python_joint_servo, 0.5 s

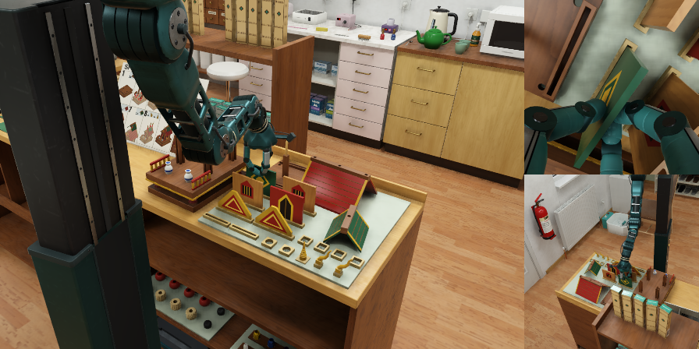R joints -93 28 67 -13 -56 -160, 69 522 949, 0 0 -100, -23 -97 0, 2, tips 0 -14 152, 6 3 151, -6 3 152. Torso joints 845. Base. Camera 500 -602 1627, -31 81 -50, 93 36 2
arm.servo_j([-1.631, 0.485, 1.168, -0.225, -0.986, -2.790])
arm.gripper.move(0.002)
arm.move_thumb(0.000, -0.014, 0.152)
arm.move_index(0.006, 0.003, 0.151)
arm.move_middle(-0.006, 0.003, 0.152)
torso.move(0.845)
base.move(0.000, 0.000, 0.000)

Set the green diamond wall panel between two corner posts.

arm.servo_j([-1.633, 0.570, 1.271, -0.253, -1.174, -2.765])
arm.gripper.move(0.000)
arm.move_thumb(0.000, -0.003, 0.146)
arm.move_index(-0.008, -0.004, 0.142)
arm.move_middle(0.008, -0.004, 0.142)
